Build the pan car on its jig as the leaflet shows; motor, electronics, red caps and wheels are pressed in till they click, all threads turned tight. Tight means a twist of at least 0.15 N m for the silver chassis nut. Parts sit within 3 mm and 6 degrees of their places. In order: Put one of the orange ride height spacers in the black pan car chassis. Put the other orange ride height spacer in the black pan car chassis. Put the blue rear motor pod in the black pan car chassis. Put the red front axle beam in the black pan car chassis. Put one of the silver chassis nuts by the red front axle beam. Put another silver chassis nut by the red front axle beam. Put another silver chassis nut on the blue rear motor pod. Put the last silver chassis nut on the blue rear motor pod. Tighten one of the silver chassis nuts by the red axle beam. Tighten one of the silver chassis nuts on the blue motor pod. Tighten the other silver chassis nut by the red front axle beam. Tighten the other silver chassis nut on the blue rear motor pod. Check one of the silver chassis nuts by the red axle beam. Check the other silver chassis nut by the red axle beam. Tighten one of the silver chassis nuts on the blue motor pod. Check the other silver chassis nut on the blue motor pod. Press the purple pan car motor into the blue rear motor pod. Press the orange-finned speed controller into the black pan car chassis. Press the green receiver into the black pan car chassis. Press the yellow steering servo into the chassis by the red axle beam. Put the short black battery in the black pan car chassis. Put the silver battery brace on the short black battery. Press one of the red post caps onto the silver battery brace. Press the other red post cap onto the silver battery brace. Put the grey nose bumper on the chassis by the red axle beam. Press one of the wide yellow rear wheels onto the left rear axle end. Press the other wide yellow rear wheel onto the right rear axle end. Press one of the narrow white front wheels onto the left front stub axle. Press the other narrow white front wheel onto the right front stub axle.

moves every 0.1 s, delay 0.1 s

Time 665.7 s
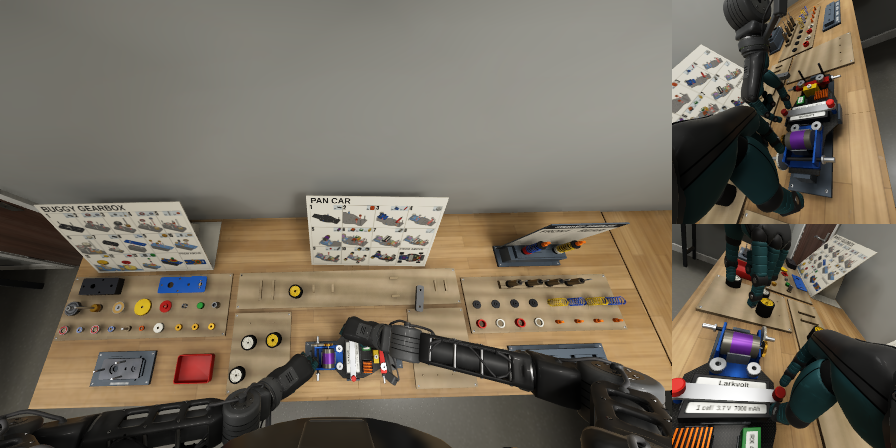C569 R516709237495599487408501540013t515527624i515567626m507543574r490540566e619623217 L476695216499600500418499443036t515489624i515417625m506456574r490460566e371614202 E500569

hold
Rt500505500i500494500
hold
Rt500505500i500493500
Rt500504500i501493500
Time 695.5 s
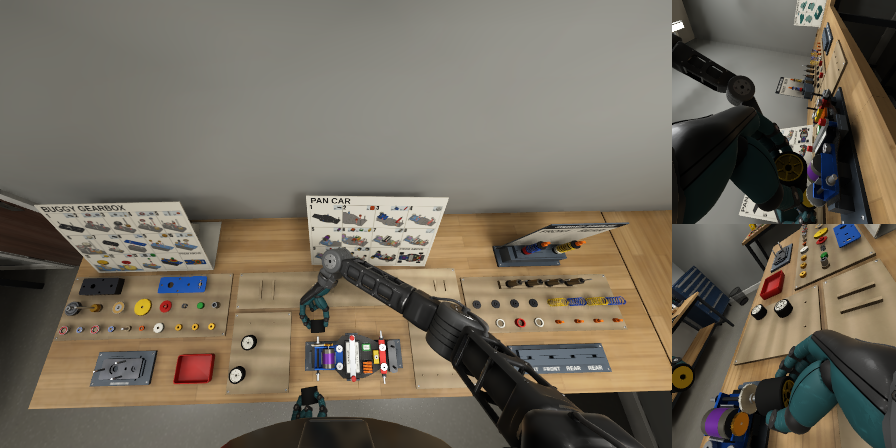C569 R489714246518546413407537500038t515518624i525570625m507571625r490543556e564642242 L484695196510557582409539484038t516484624i525431625m507431625r489457556e386622173 E500569

R500502500 L508543495509509505500
L504537502504504502500
R500500500t503523495r500501500 L501524505
hold
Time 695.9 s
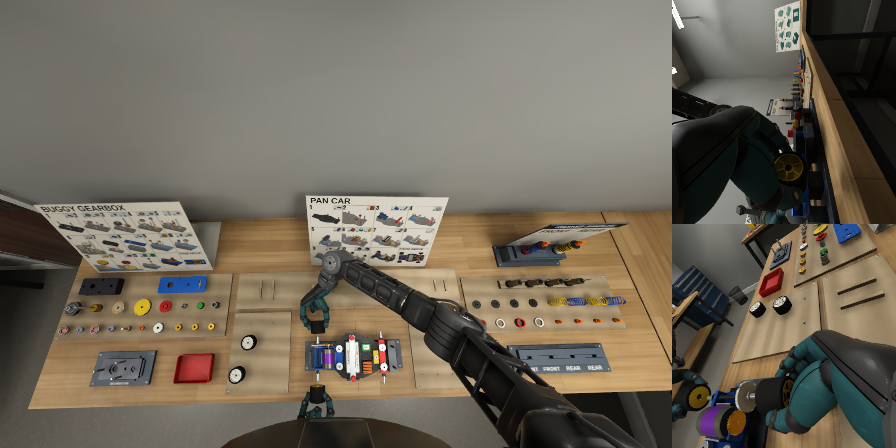C569 R489715246518546413407537500038t515518624i525570625m507571625r490543556e563642241 L487710194516547587406533499038t516484624i525431625m507431625r489457556e395630175 E500569

L499502501
L499500499499500500500
hold
R500500499 L500500501501501500500
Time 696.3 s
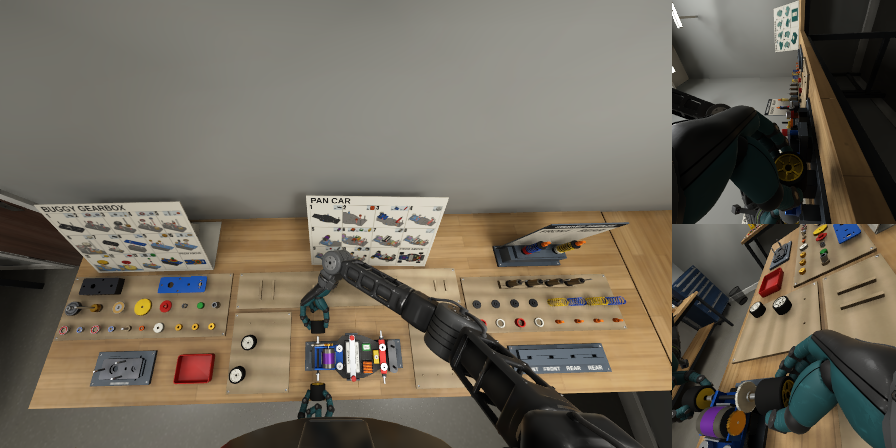C569 R489715246518546413407537500038t516518624i525570625m507570625r490544556e563642241 L487712195516547587406533499038t516484624i525431625m507431625r489457556e396632175 E500569

R500500497499500500500 L500500503503501500500
R500500494 L499501505
R499500492 L500500507
R500500492 L500500507501500500500
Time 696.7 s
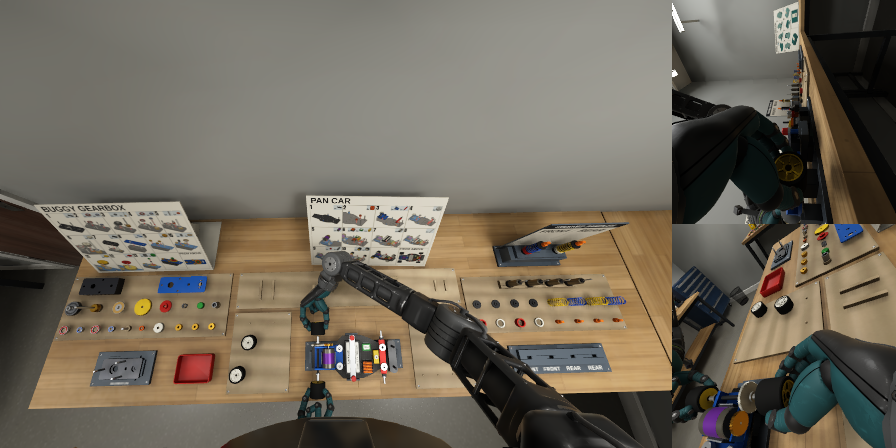C569 R489715244518545413407537500038t516518624i525570625m507570625r490544556e563642241 L487712196516545588406533501038t516484624i525431625m507431625r489457556e396632176 E500569

hold
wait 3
L500500500
R500500497 L500500503
R500500492e505501499 L499500509
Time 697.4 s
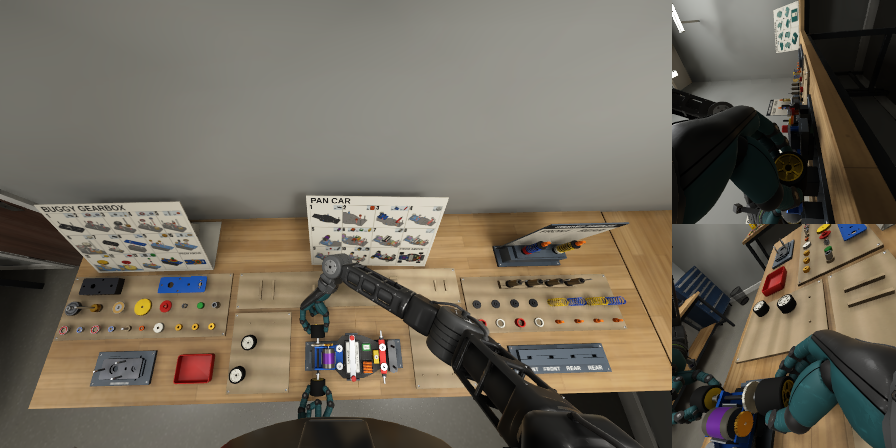C569 R489715242518545413407537500038t516518624i525570625m507570625r490544556e564643240 L487712198516544588406533501038t516484624i525431625m507431625r489457556e396632177 E500569

R500500491 L499500510
R500499495
hold
L500500500
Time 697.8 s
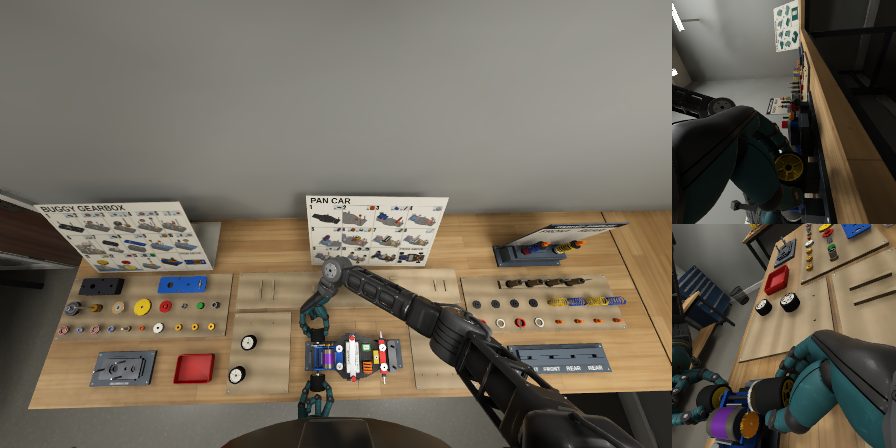C569 R488713241518546413407537500038t516518624i525570625m507570625r490544556e565641240 L486710202517544588406533501038t516484624i525431625m507431625r489457556e394630179 E500569

hold
R500500499t504535489i497481494m499483493r500499501 L500500501t503464490i497518495m499517494
R500500497t506548480i496474491m499477490 L500500503t505451480i496525491m499524489
R500500493t506549479m499476489 L499500507t505450480i496526491
R500501489t506549478i497473490r500500499 L499501511t505449479i496527490m498526489
R500501485i497473490m499475489 L499501516
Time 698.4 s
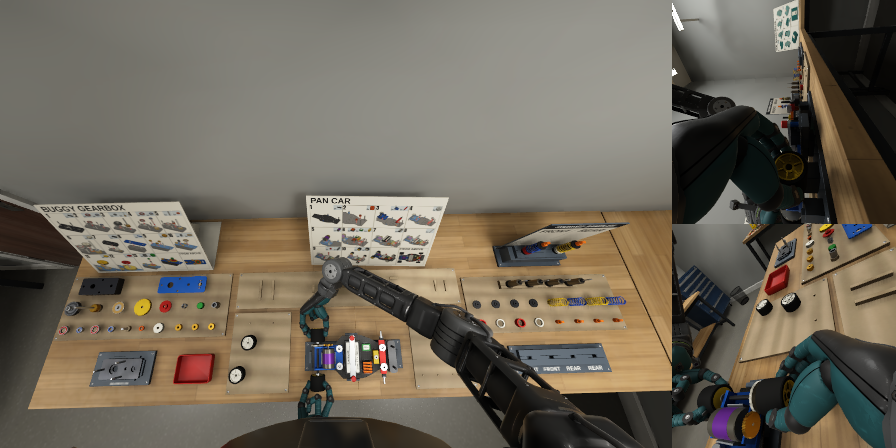C569 R488713241518546413407537500037t515519624i524570625m506570625r490543557e566641239 L486710202517545588406533501037t517483624i525431625m509431625r489457556e394630180 E500569

R501502480 L499501521
R501502479t507550478i496475491 L499502523
R501502479
hold
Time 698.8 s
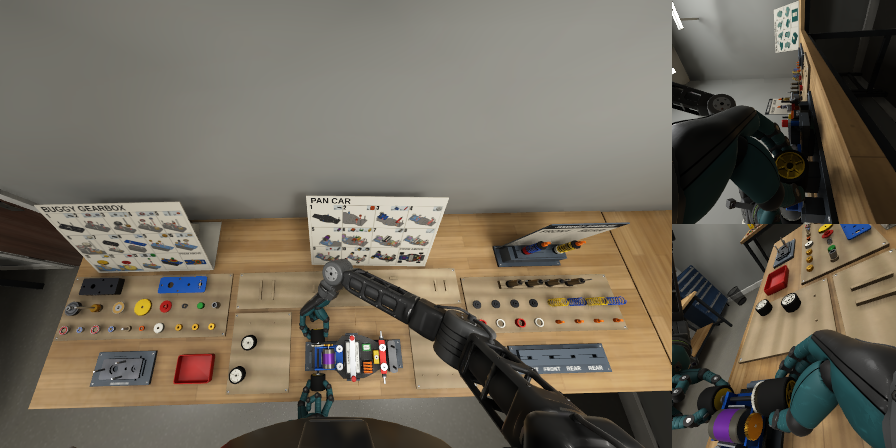C569 R488713240517547413407537502036t512518624i524569625m506570625r490543556e567642239 L486710203517546587406533501037t518483624i526431625m510431625r489457556e393630180 E500569

hold
R501503484 L499503517
R501503491 L500502511
R501502494 L500502507
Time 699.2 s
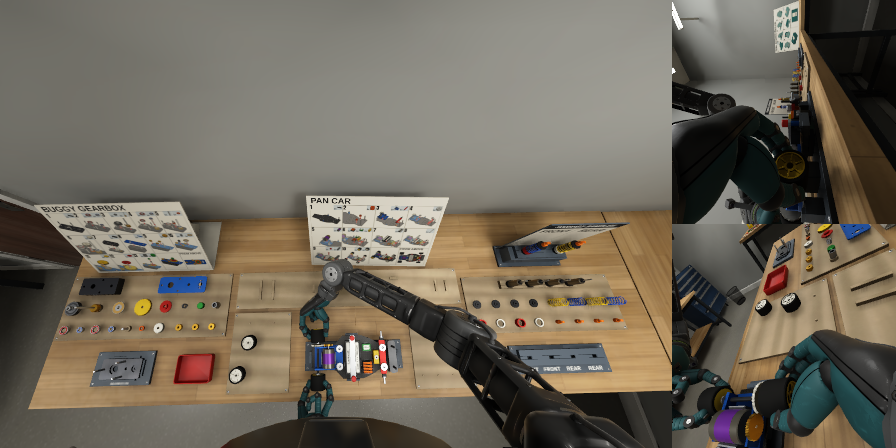C569 R487713240517547413407537502036t510518624i525568624m506570624r490543556e567642238 L486710203517546587406533501037t518483624i526431625m511431625r489457556e393630180 E500569

R501502494
R501502494499499501500
hold
hold
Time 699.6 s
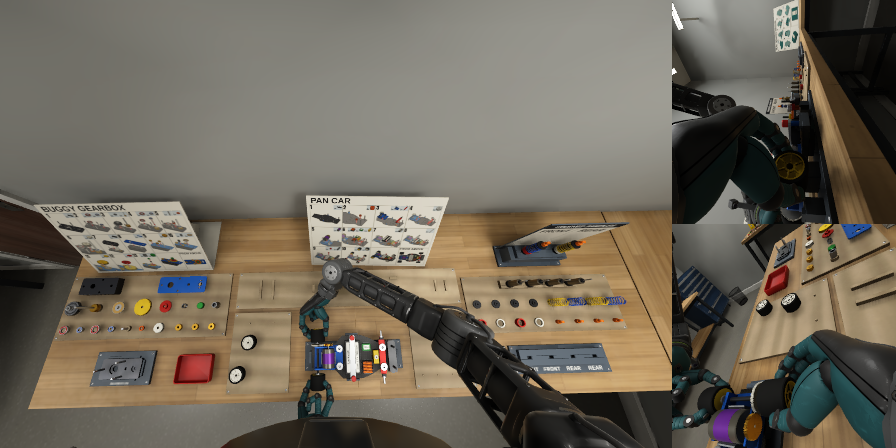C569 R487713240517546413407537501036t511518624i525568624m507570624r490543556e566642239 L486710202517545588406533501037t518483624i525432625m511431625r489457556e394630180 E500569

R501501496t507544484i496480494m499480492r500501500 L499502504t502455483i496523492m495522490
R501501499t506539488i496483496m499482494 L500502501t501461487i496520494m495520492
R501501502t505535490i497484496m499484495 L500501498t501465490i496518495m496518494
R501501504t505532491i498485496m499485495 L500501496t502468491i496517495m498516494
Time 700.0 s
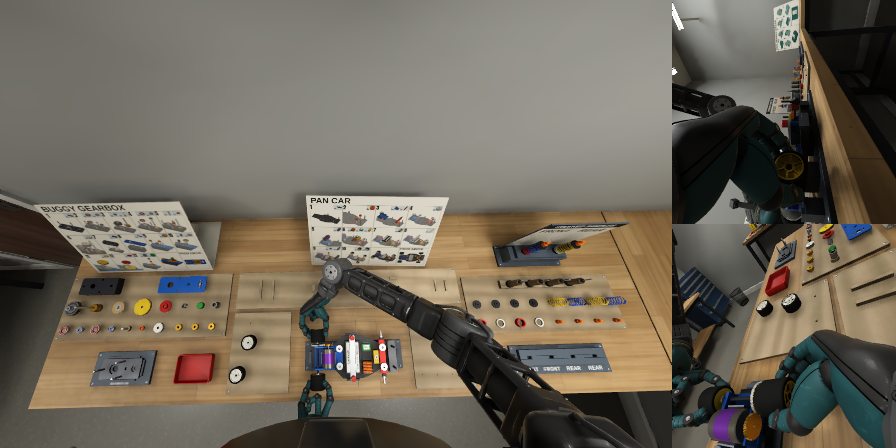C569 R487713240517546413407536501037t512517624i524569625m507570625r490544556e566642239 L486710202516545588406533501037t516483624i525431626m507431625r489457556e394630180 E500569

R501501504t504530492i498486496m499486495 L500500496t502471492i497517495m499516494
Rt503528493i498487497m499487496 Lt502472493i498516495m499515494
Rt502527494 Lt502473494i498515496
Rt501526494i498488497m499488496 Lt502474494m500514495
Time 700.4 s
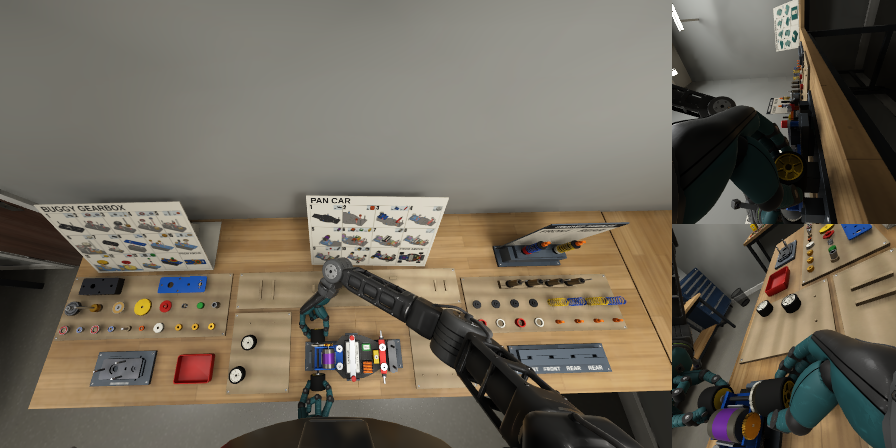C569 R488713240517545413407536500038t513517624i525569625m507570625r490544556e565641239 L486710202516544588406533501037t516483624i525431626m506431626r489457556e395631180 E500569

Rt500520496i498491498m500491497 Lt502480496i498511497m500511496
R500500502t500507499i499497499m500497499 L499500498t501493499i500504499m500504499
R500500501t500499500i500501500m500501500 L499500499t500501500i500499500m499499500
R501500500t500497500i500503500m500503500 L499500500t500503500i500497500m500497500
R501500501t500495499i500505500m500505500 L499499499t500504500i500495500m500495500
R501494505t501487499i500518499m500517499r500498504 L497495495t500510499i499485499m500485499r500502504
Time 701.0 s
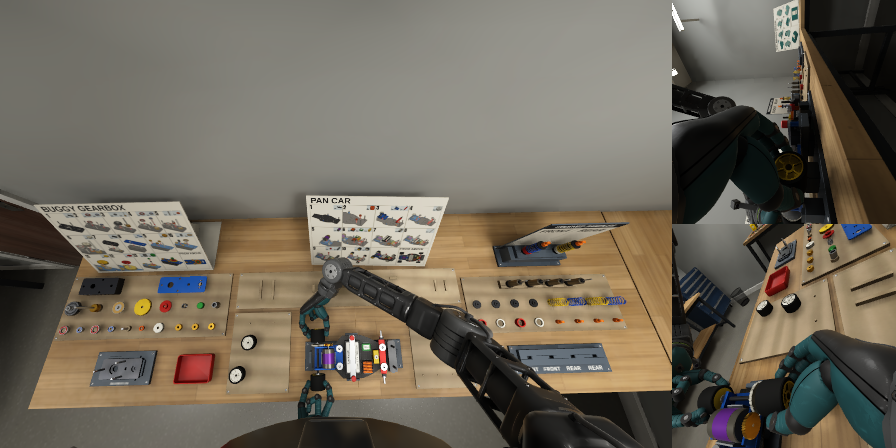C569 R488713241517546413407536500041t513515625i525571625m507572625r490544556e565641239 L486710202517544588406533501041t516485624i525429626m506429626r489457556e394631180 E500569

R501488510t501486500i499520500m500519500r500497506 L495490490t499505499i499488499m500488499r501503506
R499482514t501491500i499514500r500497507 L495484485t499501500i499494499m500493499r501502507
R496480515m500505500r500499506 L494481485499500500500r500500505e489487491
R486487508504502501500t501500500 L484484493494499500500i500501500m500501500r500500504
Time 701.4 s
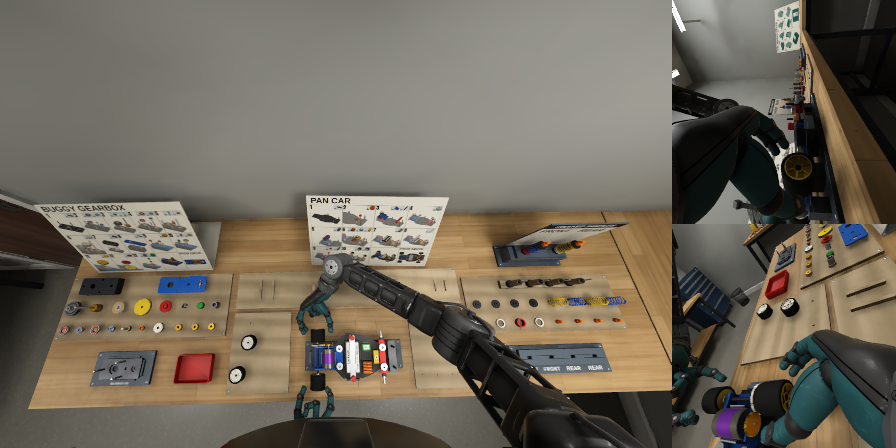C569 R488709244517546413407536500075t514501624i524591625m507591625r490540562e567641241 L484706198517545588406533501061t515492624i524416625m506416625r490460562e392628178 E500569

R474496499508505503500r500500502 L472488504488499501500t500499500
R462501491512508505500r500500501 L457489512482498502500t500499500
R454501488515510506500e494505489 L447488517478497502500
R448501487516511507500e491506488 L442486518475497502500
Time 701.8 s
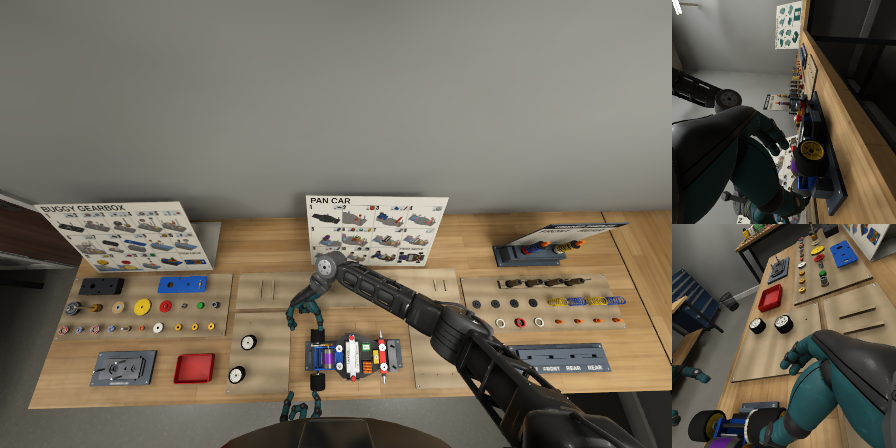C569 R478706245510555417406533510076t515501624i524592625m507592625r490540565e565641240 L473701198514558580405531494059t515490624i524417625m506417625r490460566e380618180 E500569

R446502487517511507500 L441486519474497503500
R446503486518511507500 L441486519474497503500
R447503486518511507500 L441487520474497503500
R451506487516511507500 L440487520474497503500
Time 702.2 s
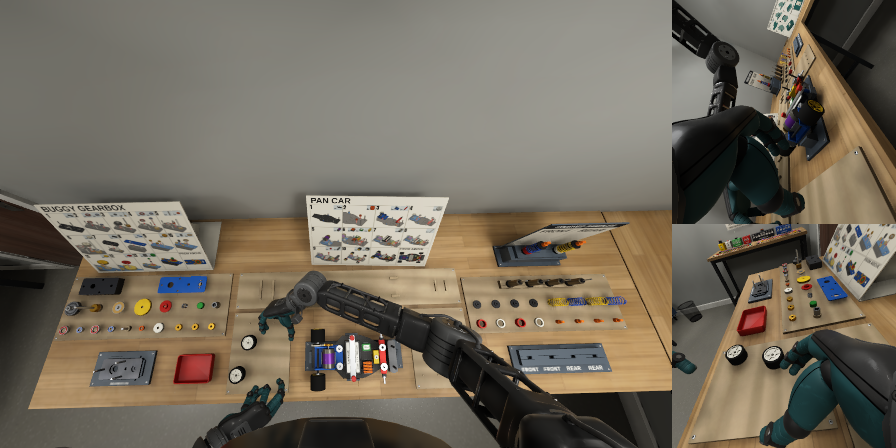C569 R455708240493574433407519530076t515501624i524592625m507592625r490540566e560644234 L448696205508584553404522480058t515490624i524417625m506417625r490460566e362594194 E500569

R456509488514510506500e476502484 L440487520475497503500
R467510490511507504500e480499494 L443488519476497502500
R478509494508505502500e485498500 L448490518478497502500
R490507497505503501500e492499501 L459493515482497502500
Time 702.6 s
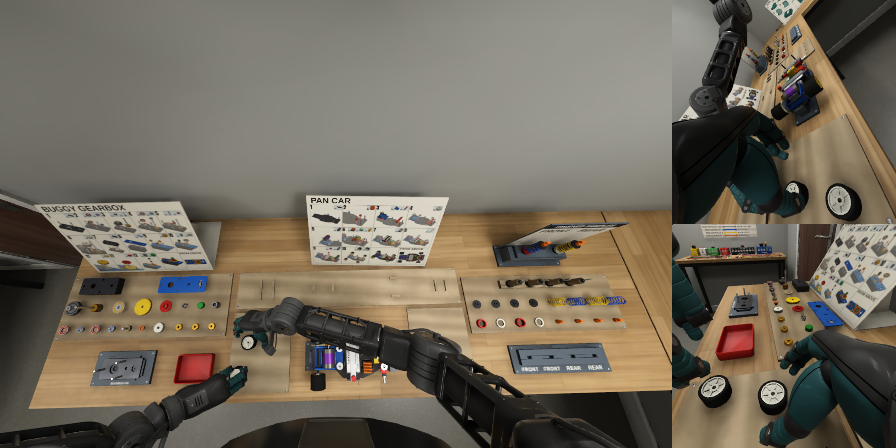C569 R436714235480585452410504544076t515501624i524592625m507592625r490540566e551646228 L424693211502598519405508470058t515490624i524417625m506417625r490460566e357569208 E500569

R496503498502501500500 L471495510487498502500
L485498505493499501500
hold
hold
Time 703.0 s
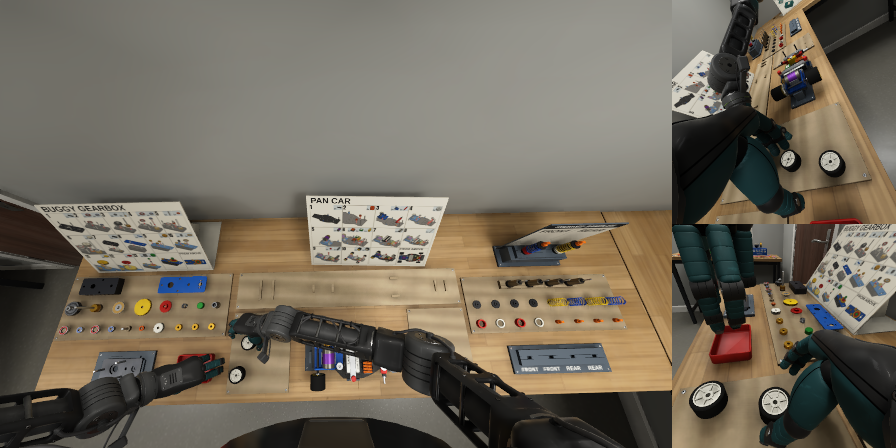C569 R433716234478587456411501546076t515501624i524592625m507592625r490540566e548646228 L411690215499600499406499467058t515490624i524417625m506417625r490460566e358558215 E500569

R501500500
R500501500t500506500i500495500m500495500
R500508498500499500500e498498506
R499515496t500506500i500495500m500495500e495496510
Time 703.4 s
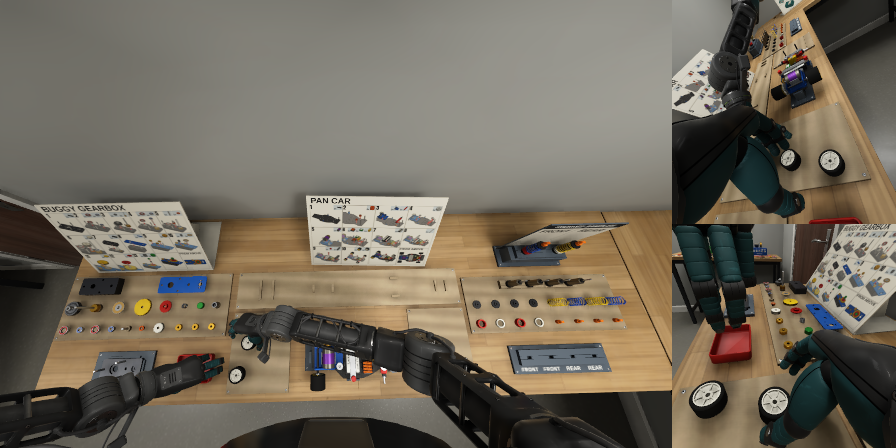C569 R434716234479587456411501546076t515501624i524592625m507592625r490540566e549646228 L411691215499600499406499467058t515490624i524417625m506417625r490460566e358558215 E500569

R499517497t500505500i500495500m500495500e493496507
R499513496t500505500i500495500m500495500
R499508497t500505500i500495500m500495500
Rt499504500i500495500m500495500
